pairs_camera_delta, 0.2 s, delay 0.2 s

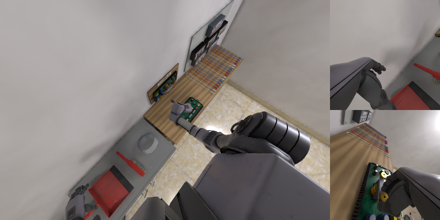R 173 0 970, 0 37 93, 89 -43 17, 26, tips 14 25 124, 22 66 125, 5 67 126, -12 41 56, -28 39 52. L -385 448 567, -9 37 92, 63 74 -24, 96, tips 15 12 123, 26 -105 124, 5 -106 125, -16 -106 122, -40 -102 103. Base. Camera 1805, 0 -36 -93

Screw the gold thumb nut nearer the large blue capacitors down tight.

R: position x=-1 y=+2 z=+0 rotation rx=-0.2 ry=-20.6 rz=-52.7 grip=+4 thumb thumb_x=+0 thumb_y=-1 thumb_z=+0 index index_x=+1 index_y=+4 index_z=+0 middle middle_x=+0 middle_y=+3 middle_z=-1 ring ring_x=+0 ring_y=-1 ring_z=+9 little little_x=+0 little_y=-2 little_z=+7 | L: position x=+0 y=+0 z=+0 | base forward=+0 left=+0 turn_left=+0.0
